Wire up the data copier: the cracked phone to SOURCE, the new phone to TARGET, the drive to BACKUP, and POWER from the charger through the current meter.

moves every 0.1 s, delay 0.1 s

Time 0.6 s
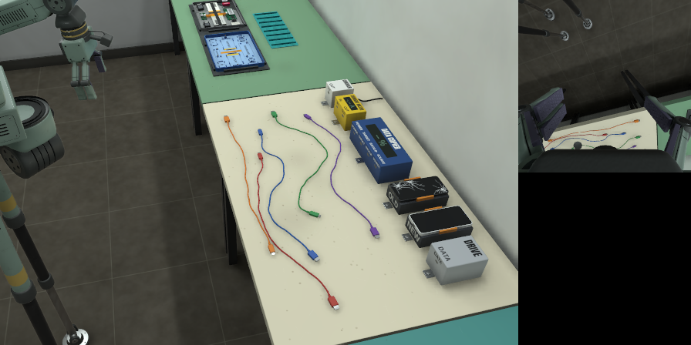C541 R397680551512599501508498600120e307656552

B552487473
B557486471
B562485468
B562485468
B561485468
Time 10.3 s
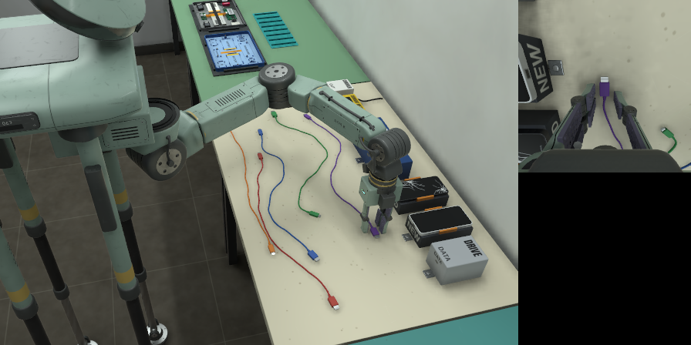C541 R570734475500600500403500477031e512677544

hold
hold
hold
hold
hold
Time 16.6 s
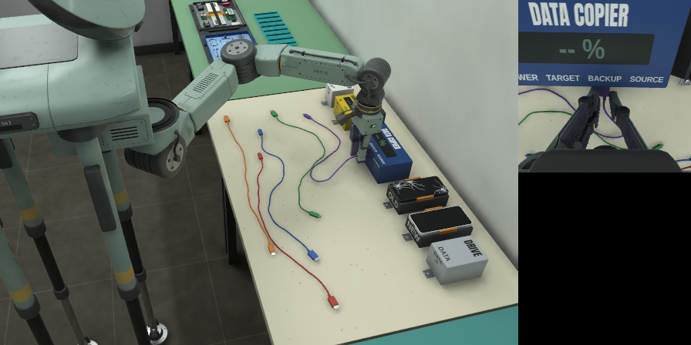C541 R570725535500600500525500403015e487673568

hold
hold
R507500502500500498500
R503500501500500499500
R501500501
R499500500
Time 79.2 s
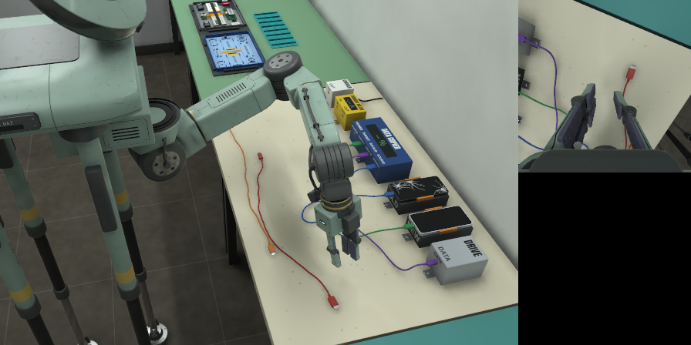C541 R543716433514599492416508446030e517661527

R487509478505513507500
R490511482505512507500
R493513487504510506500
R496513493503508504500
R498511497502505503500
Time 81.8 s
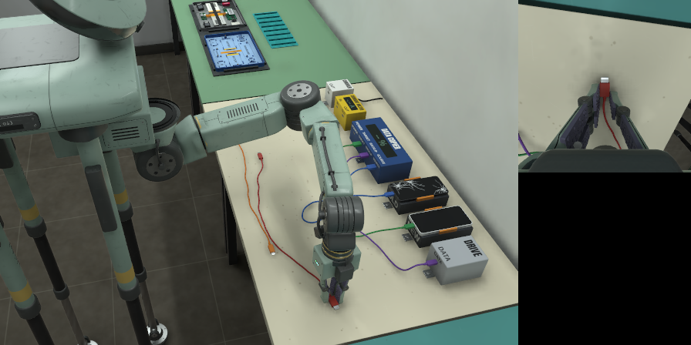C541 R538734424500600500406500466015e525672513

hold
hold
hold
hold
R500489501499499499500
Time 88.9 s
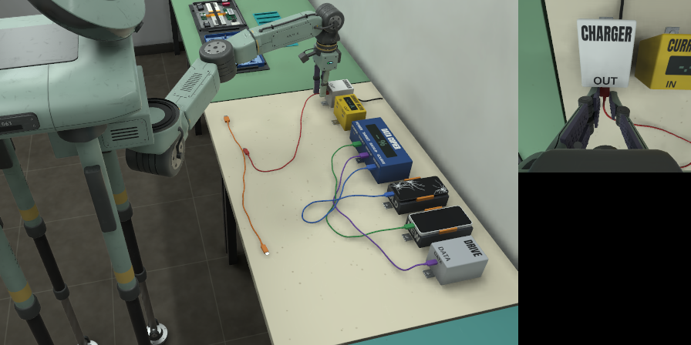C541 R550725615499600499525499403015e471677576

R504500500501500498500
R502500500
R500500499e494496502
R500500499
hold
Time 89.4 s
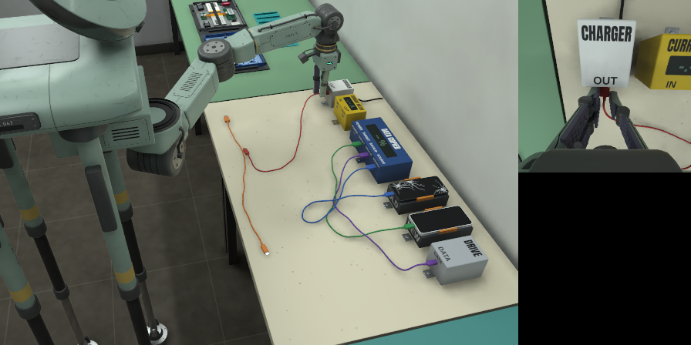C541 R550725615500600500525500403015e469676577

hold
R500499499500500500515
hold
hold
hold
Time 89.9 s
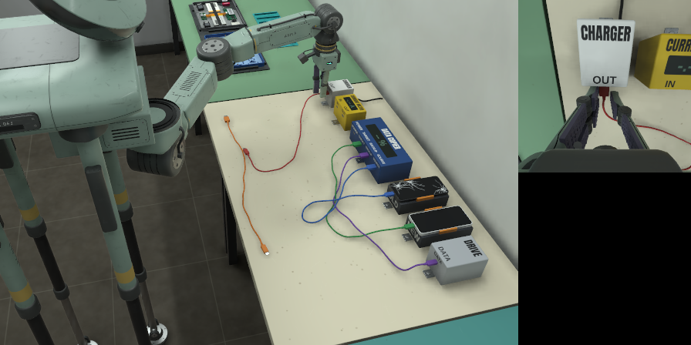C541 R550725615500600500526500403026e469676577

hold
hold
R497496499500499500500
R493488497501498499500
R489482495503494497500
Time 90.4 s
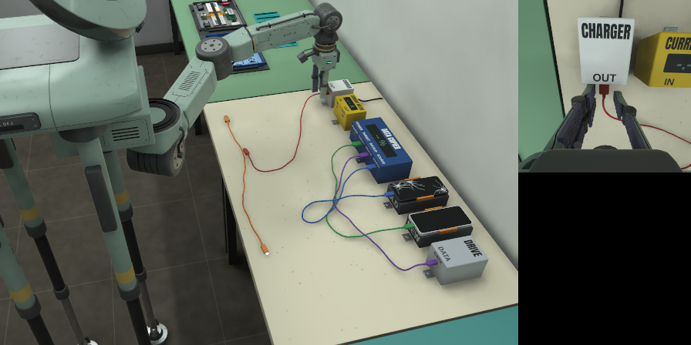C541 R549722614501600501527500404030e467675577

R486481493505490495500
R484484489506487493500
R482488484506485492500
R481492481506485492500e458494504
R481495479505485491500e458493501
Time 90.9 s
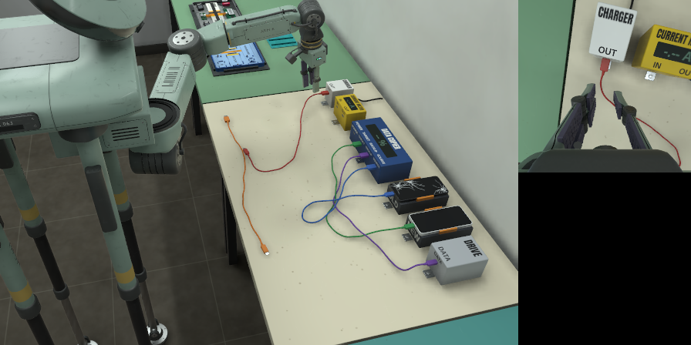C541 R540715607512598514550506414030e445671581

R481498477504484491500
R480500477503484491500
R481501477502484491500
R480502475500484492500
R479501474499483492500
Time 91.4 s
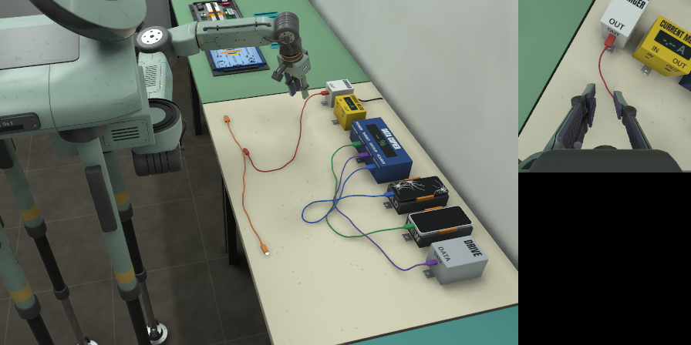C541 R529714594523594525574500433030e426670580

R478501474499483492500e473497494
R478502474497482493500
R478501473495482494500
R478502473494483495500
R478502473493483496500
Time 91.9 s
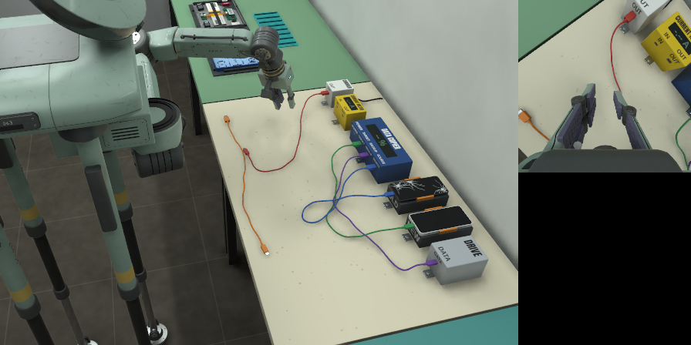C541 R517715580526592529591486461030e412670577

R478502474492483498500e487498495
R478502474491483499500e489495494
R479501475491484500500
R479501474490483502500
R480501475490483503500
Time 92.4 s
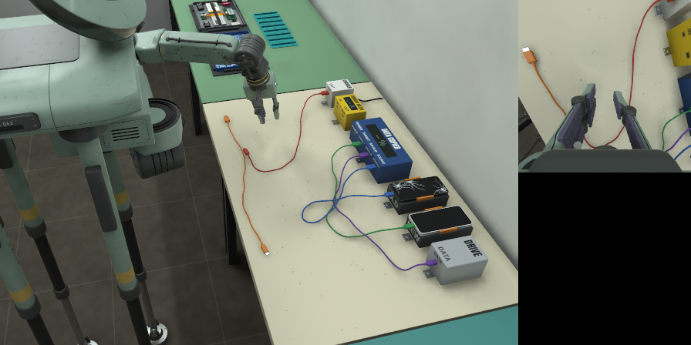C541 R504716565520596521598481495030e406669574

R481502476490484504500
R480503476490484504500e495494496
R481505477490484505500e495494497
R483508480490486506500e498496498
R486512483491488506500
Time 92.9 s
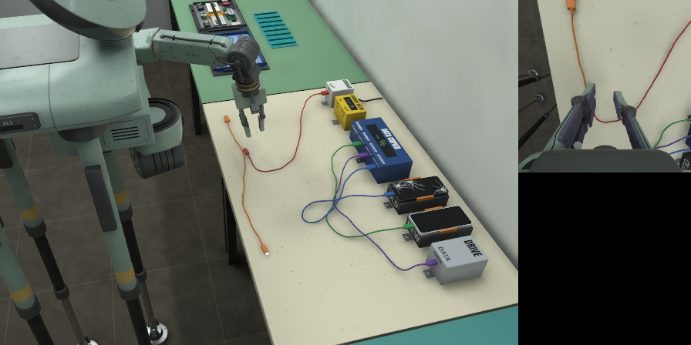C541 R494718553507599508596491526030e403666573

R491513488494490505500
R494512493495492504500
R497511497496494503500
R499509499498496501500
R500506499
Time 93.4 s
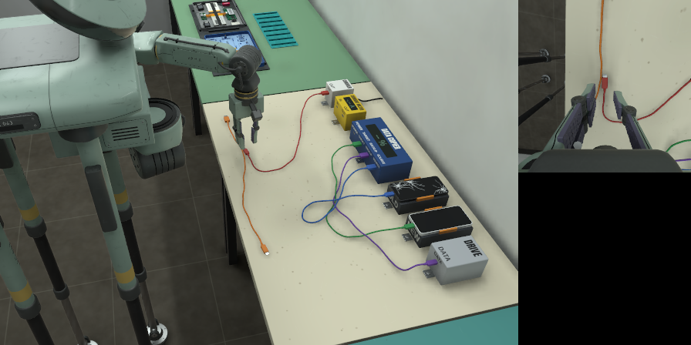C541 R491725549500600500592500540030e404667573

R500503500
R500501500
hold
hold
R501507499500501500488
R502514498
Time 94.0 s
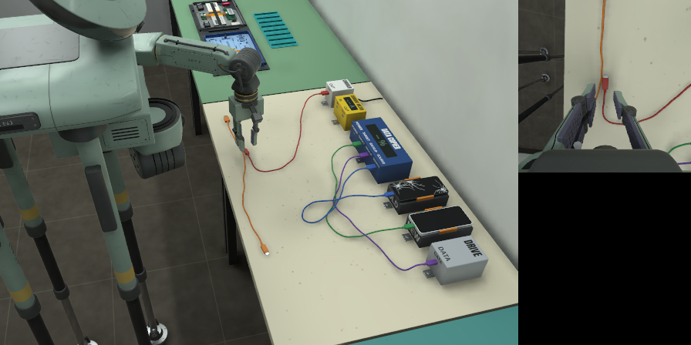C541 R491726549500600500592500540030e404668574

R502516498
R500514499500501500500
R500510500
R500507500
R500503500
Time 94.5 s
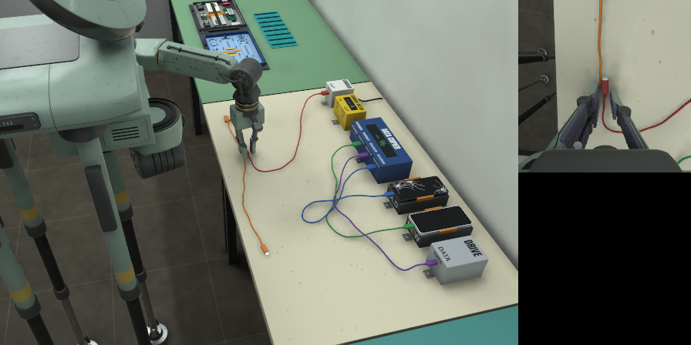C541 R491733548500600500592500539018e405672575

hold
R500501500500500500482
hold
hold
hold
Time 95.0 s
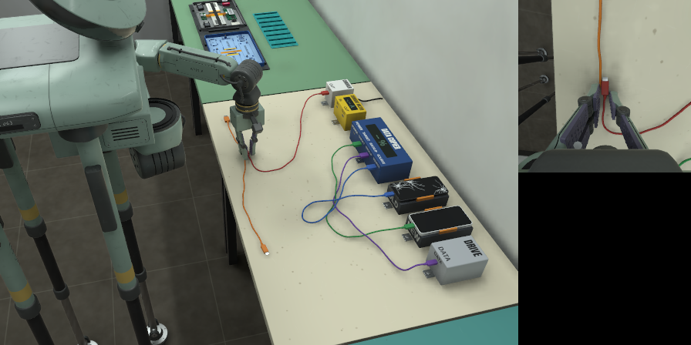C541 R491733548500600500592500539012e405672575

hold
hold
hold
hold
hold
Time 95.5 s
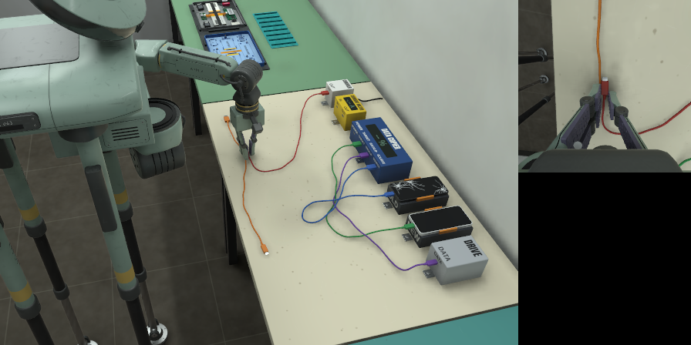C541 R491733548500600500592500539011e405672575

hold
R501491501501501499500
R501481502502504498500e497490496
R502478503504508497500
R505479504506511495500
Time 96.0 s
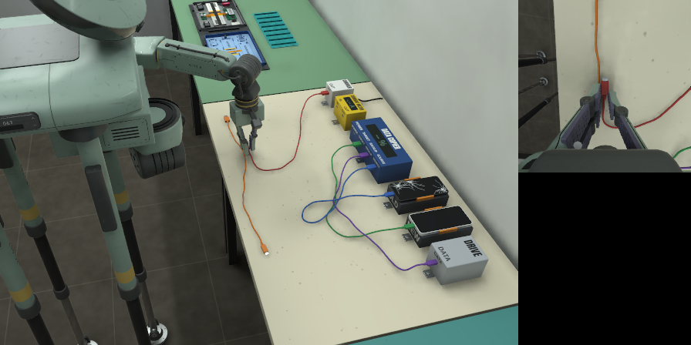C541 R492727549503600503594496533011e404669574

R508480507508514495500
R511482511509515495500
R515485514509516495500
R518490517509516495500
R520495519509516496500e506500502
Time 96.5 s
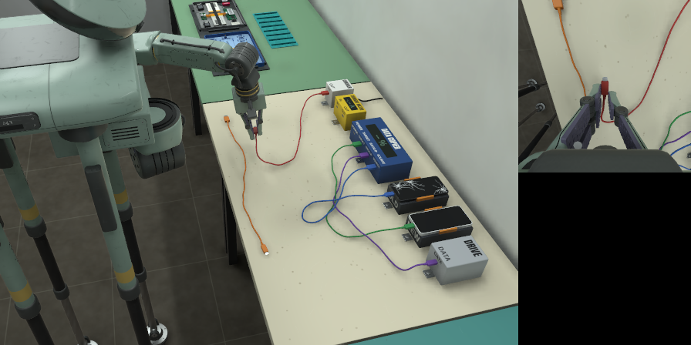C541 R499718555516597516599483503011e404669574

R521498519509516497500e507501503
R521499519509516498500
R521500520509516499500
R521501520509516500500
R521501520508517501500
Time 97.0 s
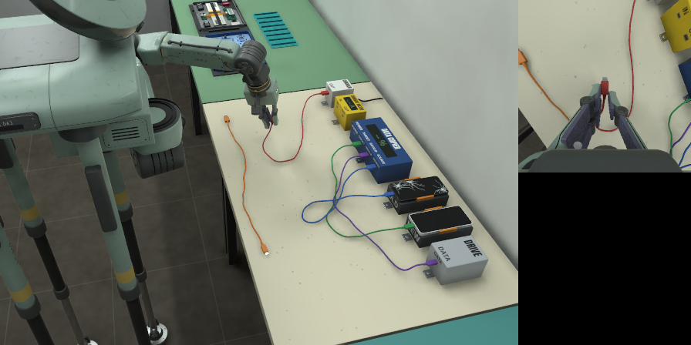C541 R511718566525593526594483470011e409670576

R522501520506517503500e514500505
R522500521505517504500e515499505
R522500521504517505500e519499505
R522500520503517506500e521499505
R521501519502517507500
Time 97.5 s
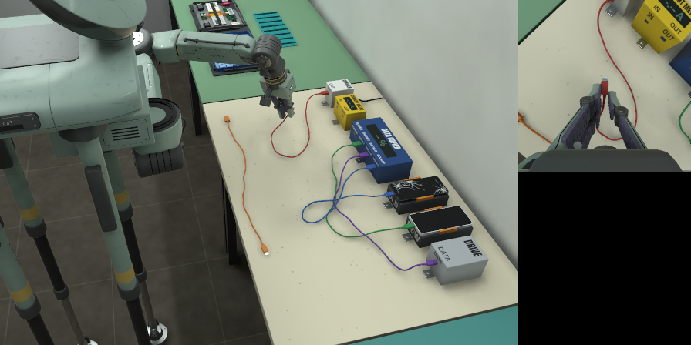C541 R523718577525593525580494440011e419670579

R522501519501517508500
R521501518499516508500
R520502517498516508500
R521503516497516509500
R522505513497516509500e534498501
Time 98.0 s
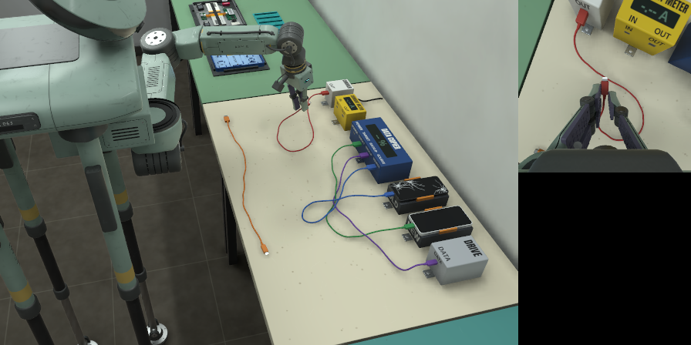C541 R535719587516597515557503418011e435672581

R522506511496516509500
R521505510495515508500
R519506508495513507500
R517506506496512506500
R514505505497510505500
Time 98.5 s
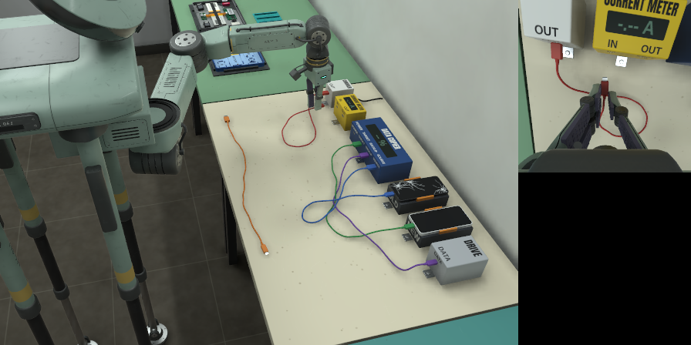C541 R546722592504600503533502405011e454673580

R511504503497507504500
R508503502498504502500
R506502501
R503501501500501500500
R502501501
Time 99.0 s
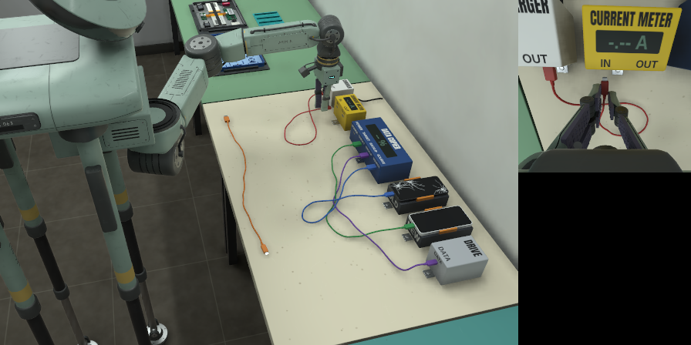C541 R550724593500600500525500403011e461675579

hold
hold
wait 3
R503500500
R506499501
R507499501
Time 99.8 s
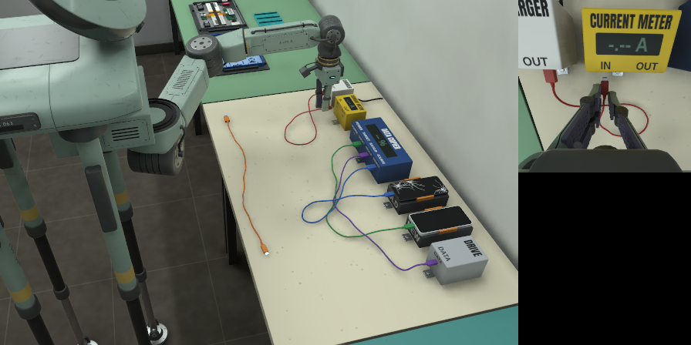C541 R551724593500600500525500403011e463675579

R506500502
R505500501
R505500501
R507500502501500499500e505496498
R510500503501500498500
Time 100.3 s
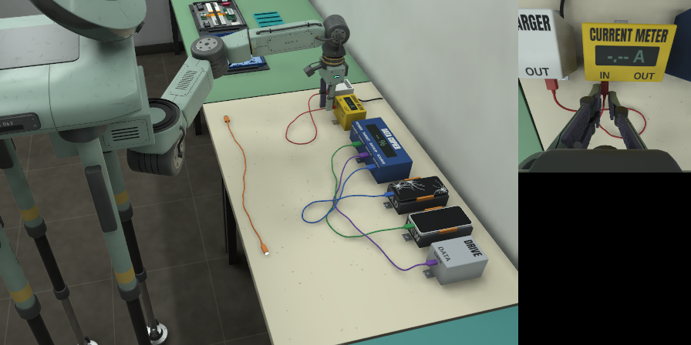C541 R553724594499600500525500403011e466674578

R512500503501500497500
R513500503
hold
R510500502501500496500
hold
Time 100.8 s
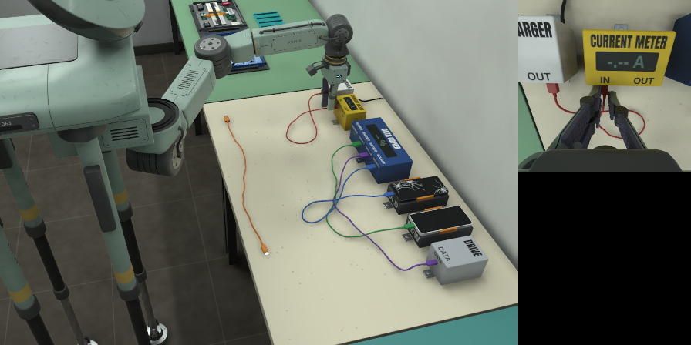C541 R555724594499600499525500403011e468674577

hold
R507500502501500497500
R503500501501500498500
R501500500
R500500499
R500500499
R500500499500500500500
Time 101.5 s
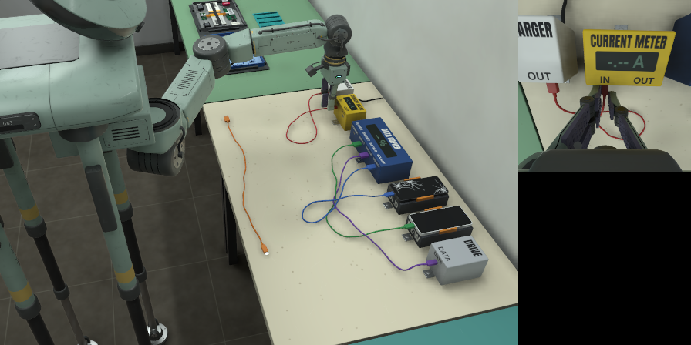C541 R555724594500600500525500403011e466675578

hold
hold
R499500500499500500519
hold
hold
hold
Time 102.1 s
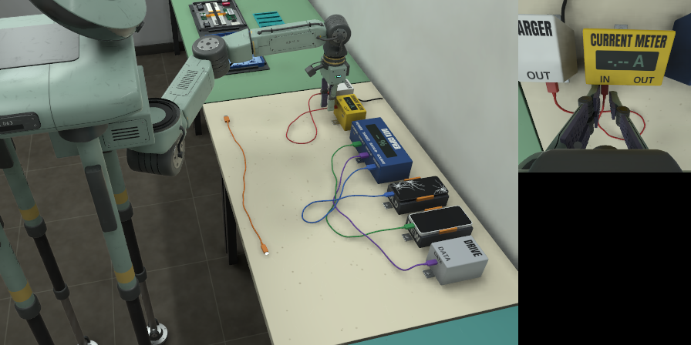C541 R554724594500600500525500403022e466675578

R500500500
hold
R498495499501499500500
R493487498502498499500
R488482498503495497500
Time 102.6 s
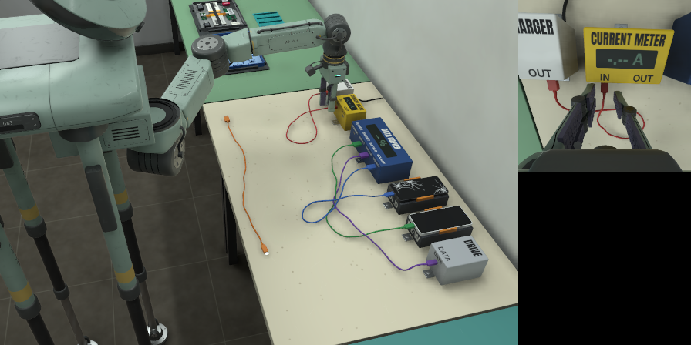C541 R553722594501600501527501404030e464673578

R484482499504490495500e472487504
R481485498505487493500
R477488498505486492500
R474492498505485492500
R472496499505485492500
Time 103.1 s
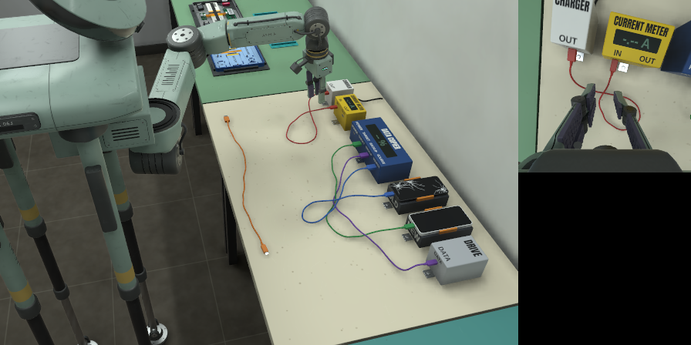C541 R542714593512598512549505413030e445669580

R471498499504485492500e458498500
R470500498503485492500e459496497
R469501498503484493500
R467502499502483494500
R467502499500483494500
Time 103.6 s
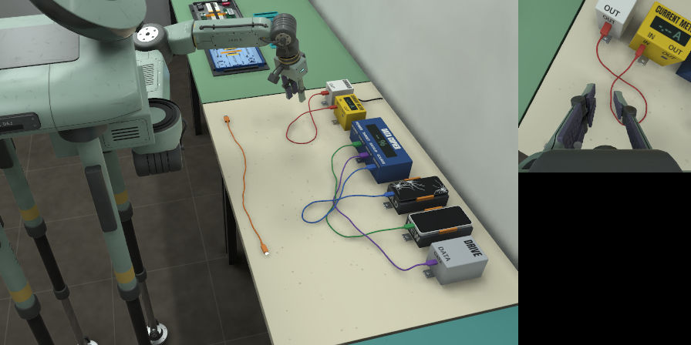C541 R525714592521595525574501432030e422668579

R467502498499483495500
R467502498498483496500e469498490
R466502498497483498500
R465502498496482499500
R466502498494483499500
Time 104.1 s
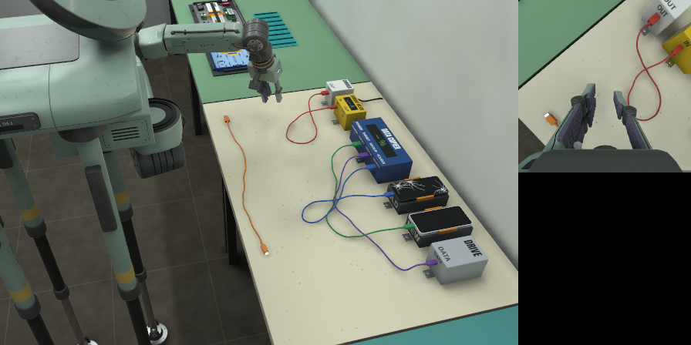C541 R506715591519594528591493460030e405668574

R466502498493483500500
R467502498493483501500e480497489
R468503498492483502500e483495489
R470503498491484503500
R471504498490485503500
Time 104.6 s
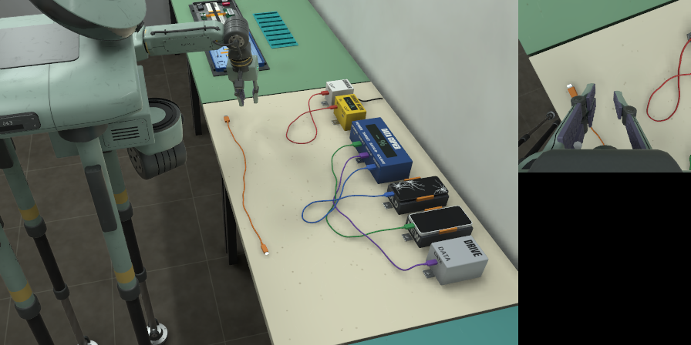C541 R488716590510598519599492492030e393669568

R471506498490485503500
R474509498491486504500
R480511498492488503500
R486513498493490503500e495501497
R492513499494492502500
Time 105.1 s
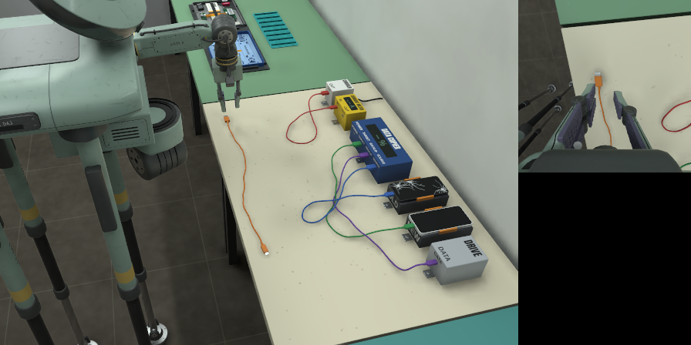C541 R476721589502600504598498517030e388671565

R496511500496494501500
R498509500498496501500
R500505500
R500502500
R500501500
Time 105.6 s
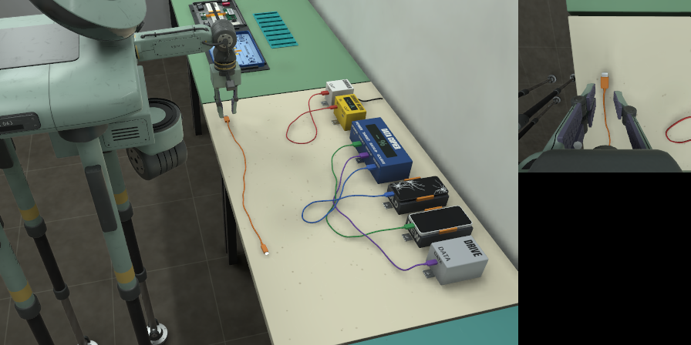C541 R475725589500600500597500524030e388672566

hold
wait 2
R500508500
R500516500
R500518499
R500516500
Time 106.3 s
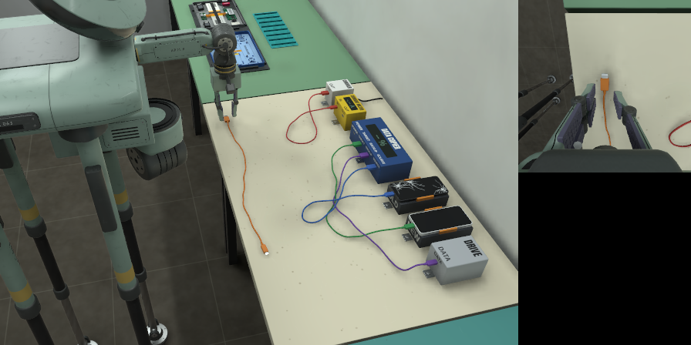C541 R475730589500600500597500523030e388675566

R500512500
R500507500
R500504499
hold
R500502500499500500470
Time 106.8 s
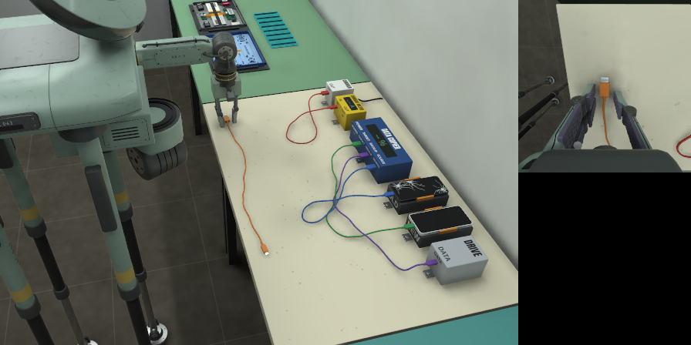C541 R475734589500600500597500523030e387677566

hold
hold
hold
hold
hold
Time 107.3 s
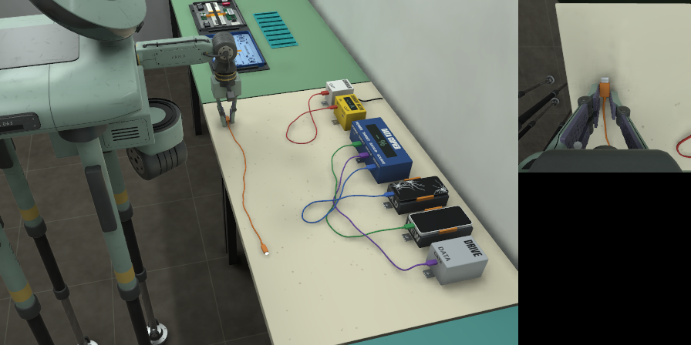C541 R475734589500600500597500523015e387677566

hold
hold
hold
hold
R500491500501502500500e499491498
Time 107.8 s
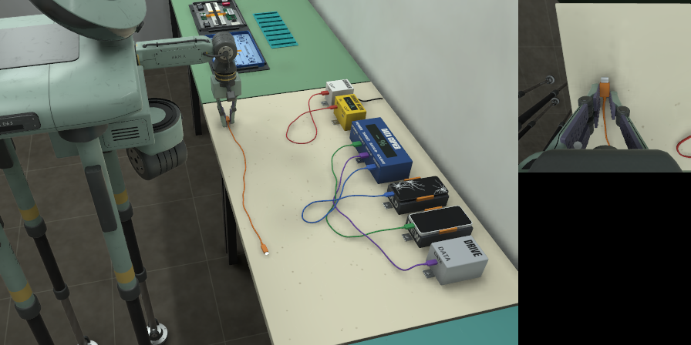C541 R475734589500600500597500523015e387677566

R501481500503504499500
R504476500505508498500
R507476501507511498500
R512476503509513498500
R518478504510515497500
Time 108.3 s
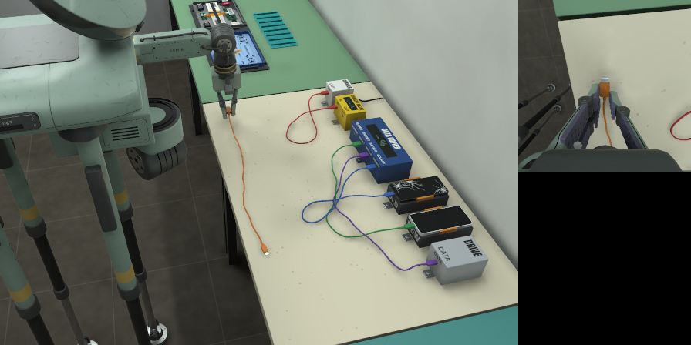C541 R477724589503600509599496510015e388672565

R524485504510515497500e510493505
R528492505509515498500e514494508
R532497504509516498500e518499511
R533500504508516498500e517501511
R533501503507517499500
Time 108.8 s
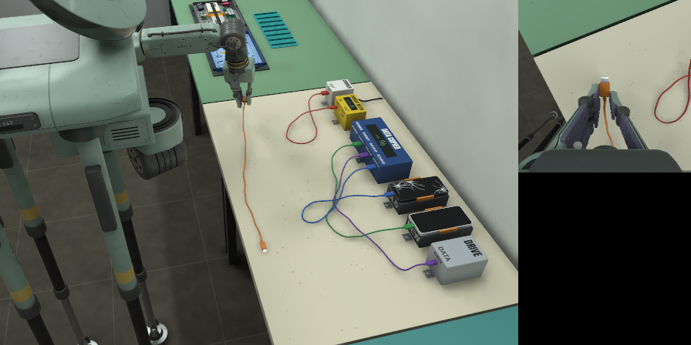C541 R492718591512596524597493479015e396670570

R534501503507517500500
R535501502506517500500
R535501500504517501500
R536501498502517502500e530498511
R536501495501518503500e532497510
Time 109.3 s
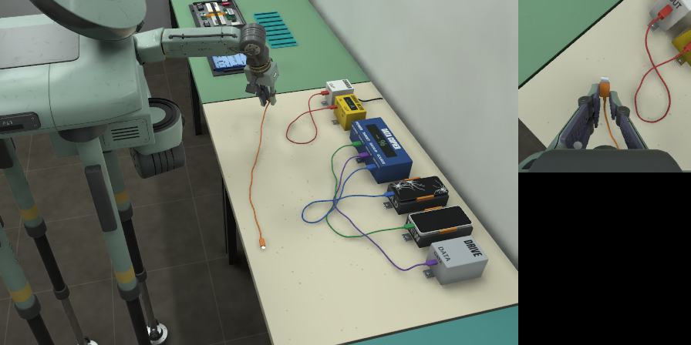C541 R511718592520594527585497448015e411670577

R534501492500518504500e533499509
R533501489499517505500e534499508
R531501486498517506500
R529502484497516506500
R528503484496516507500
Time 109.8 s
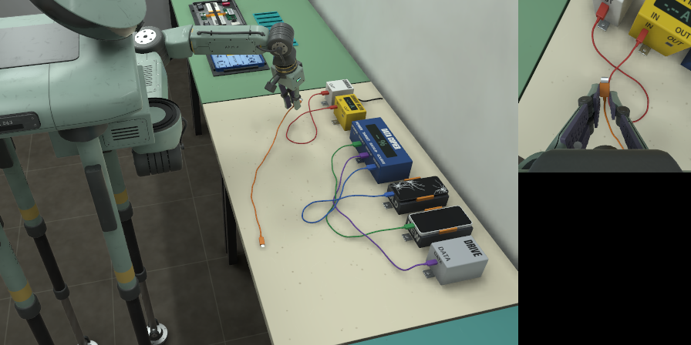C541 R529719586518596519564503423015e430670581

R528504486496516508500
R527505490496515508500
R527507492495515508500e540502498
R524508496495513507500e535503497
R522507499495511506500e533504496
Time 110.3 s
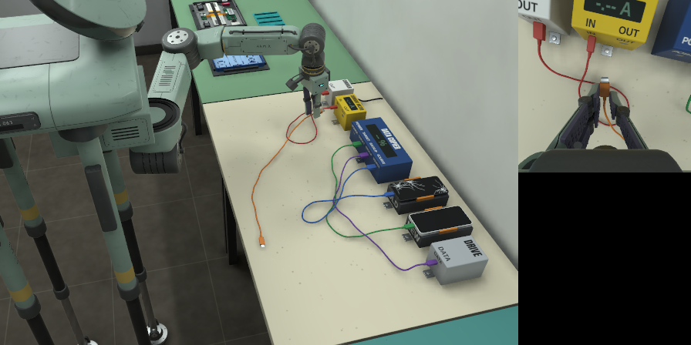C541 R544722580507600506538503408015e452671580

R517506501496509504500
R513505502498507503500
R509503502499504502500
R507502501
R504502500500501500500
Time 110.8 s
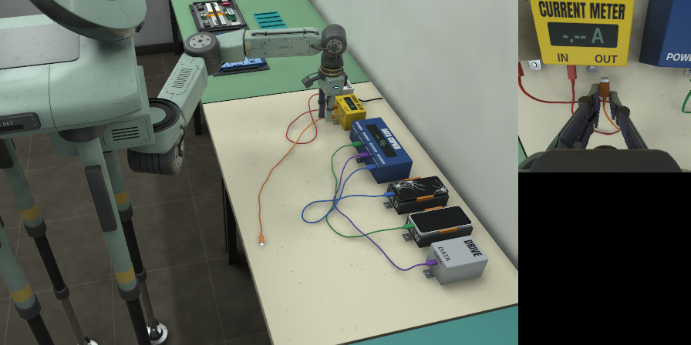C541 R552725581500600500526500403015e462673579

R501501501
R500500501500500500500
hold
hold
hold
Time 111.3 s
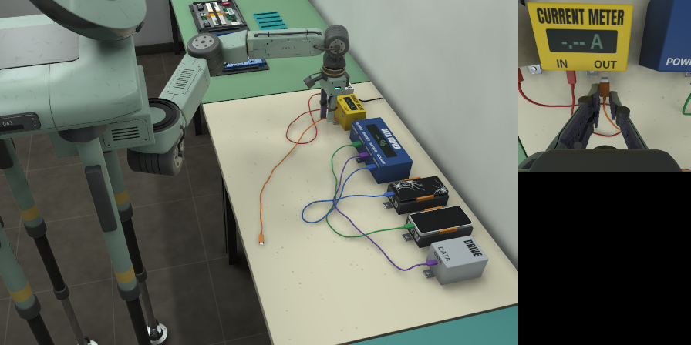C541 R553725581500600500525500403015e463674579

hold
R504499500
R507499501
R507499501
R505500502
R505500502
R505500501
